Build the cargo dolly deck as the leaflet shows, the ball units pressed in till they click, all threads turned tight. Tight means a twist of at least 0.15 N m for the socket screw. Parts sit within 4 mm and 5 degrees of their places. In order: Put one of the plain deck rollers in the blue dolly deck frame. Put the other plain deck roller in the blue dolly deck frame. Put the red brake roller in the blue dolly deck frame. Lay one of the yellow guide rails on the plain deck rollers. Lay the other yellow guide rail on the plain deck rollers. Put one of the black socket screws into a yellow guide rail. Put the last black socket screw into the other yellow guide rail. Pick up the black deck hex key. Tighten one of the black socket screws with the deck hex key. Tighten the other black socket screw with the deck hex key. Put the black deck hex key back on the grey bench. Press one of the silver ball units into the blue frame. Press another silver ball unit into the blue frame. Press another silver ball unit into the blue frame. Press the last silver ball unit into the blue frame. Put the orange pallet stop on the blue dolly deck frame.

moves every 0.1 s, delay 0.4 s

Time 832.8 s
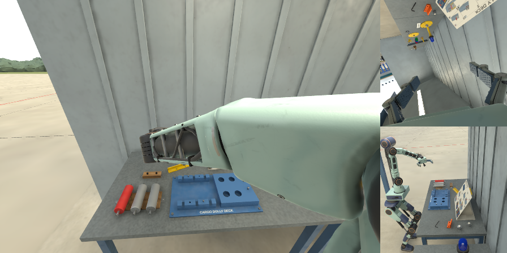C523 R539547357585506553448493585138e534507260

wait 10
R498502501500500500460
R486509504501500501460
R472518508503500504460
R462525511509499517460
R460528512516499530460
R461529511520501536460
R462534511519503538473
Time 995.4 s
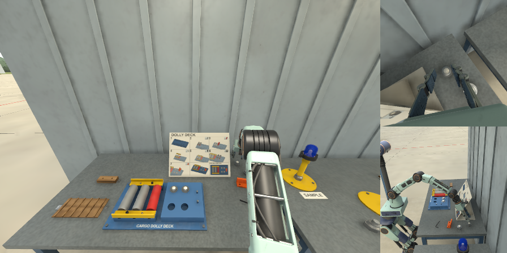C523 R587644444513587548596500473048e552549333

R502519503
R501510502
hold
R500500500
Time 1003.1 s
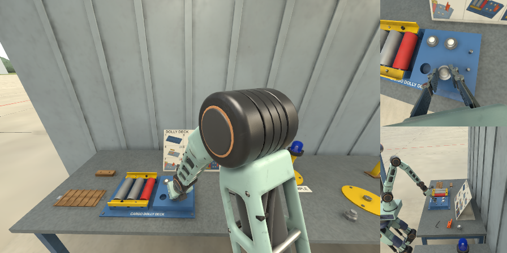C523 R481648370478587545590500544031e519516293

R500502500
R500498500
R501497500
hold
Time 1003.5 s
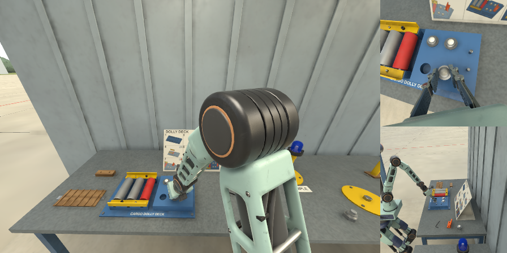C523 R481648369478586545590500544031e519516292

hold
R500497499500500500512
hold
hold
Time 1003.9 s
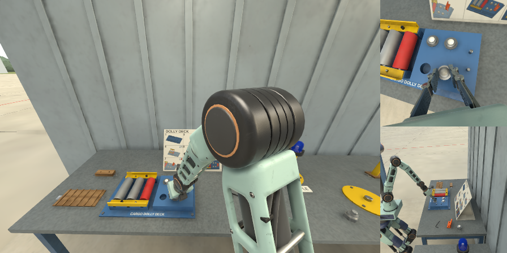C523 R482648368478587544590500544031e520515291

R501500500
R501499500500500500505
R501487496
R505475495
R518474503500501499500
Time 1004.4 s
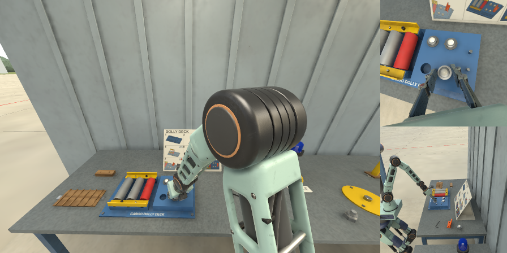C523 R481647368478587544590500544043e520515291

R530479513499503499500
R537489522498506500500
R541498527498509500500
R543503530499510500500
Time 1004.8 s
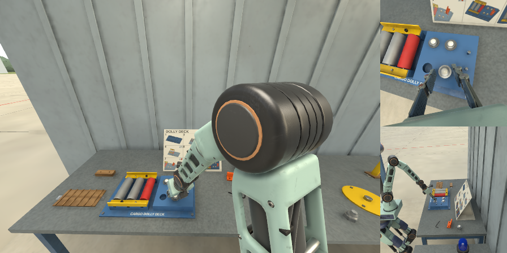C523 R483641367478587545590500544048e525513286

R544503530499510500500
R544503529499510500500
R544502529500510499500
R544501528500510499500
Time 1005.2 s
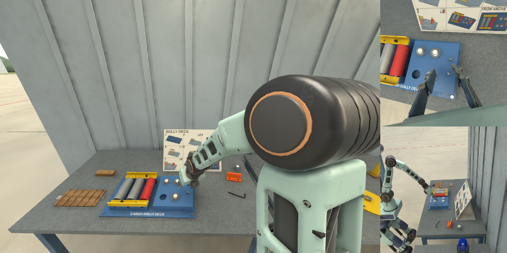C523 R495635374482588544593500538048e533512287

R544500528500510500500
R546501529500510500500
R544501528500510499500
R544501527500510499500
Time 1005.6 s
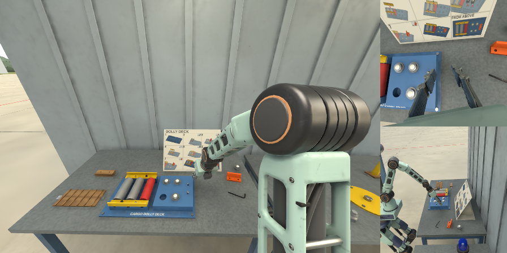C523 R517637389489589545598501522048e538515294

R545501527501510499500
R545503527501510500500
R545504528501510500500
R544506527501510499500
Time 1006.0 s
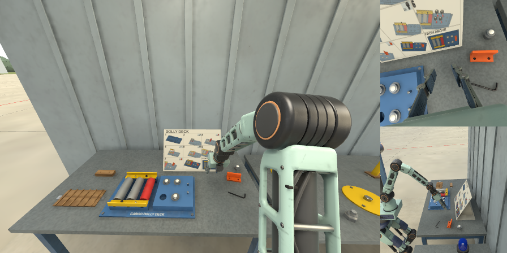C523 R537637402496589545600501507048e543519302

R544507527501511499500
R543508527501510500500
R544509527502510500500
R541509525502507499500
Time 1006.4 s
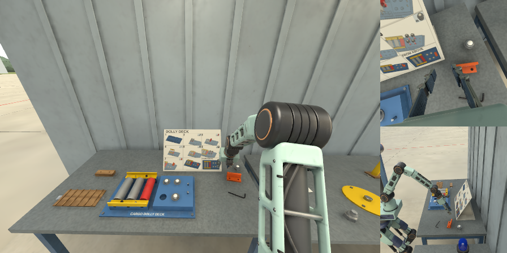C523 R556639414503589546600501492048e549525310

R531507520501503499500
R519503512
R506501504
hold
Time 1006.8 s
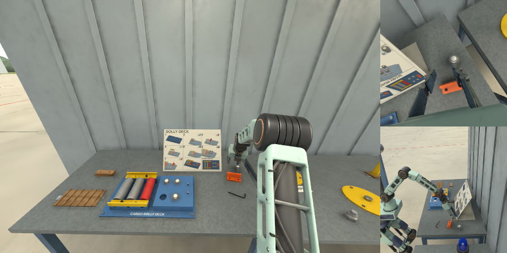C523 R576642426511588545597501476048e553534320

hold
R502512501
R504523501
R504525503
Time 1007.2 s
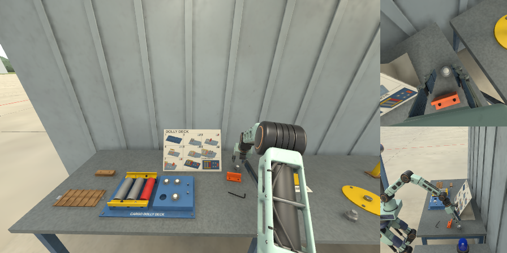C523 R585644432512588545596500474048e558540325

R503519504
R501510502
hold
hold
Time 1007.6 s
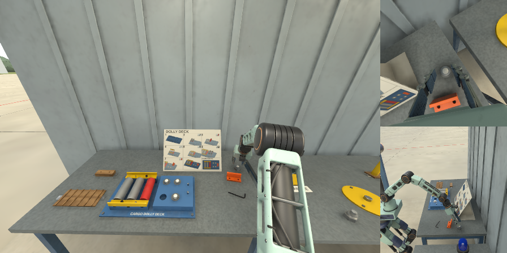C523 R585649432512588546596500474048e558543326

R500500500500500500460
R500501500500500500460
R500500500500500500460
R500500500500500500460
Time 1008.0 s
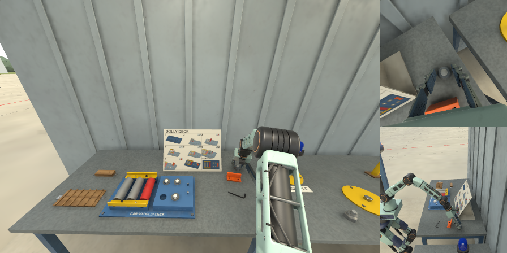C523 R586655433513588546596500474048e559546329

hold
hold
hold
hold
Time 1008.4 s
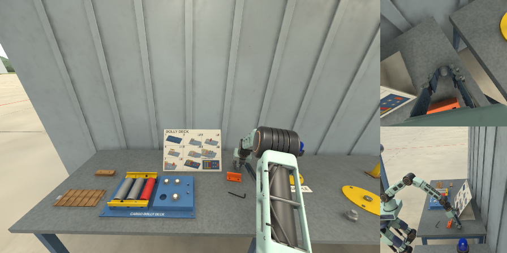C523 R586655433513588546596500474032e559546329

R499482499
R496464498
R486454493500498500500
R474456487499495500500
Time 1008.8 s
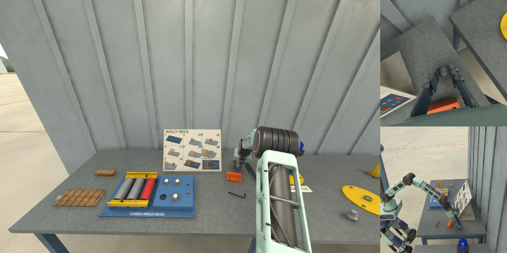C523 R586655433513588546596500474031e559546329

R463464481498492500500
R456474477498490500500
R453484476499490500500
R451490475499490500500
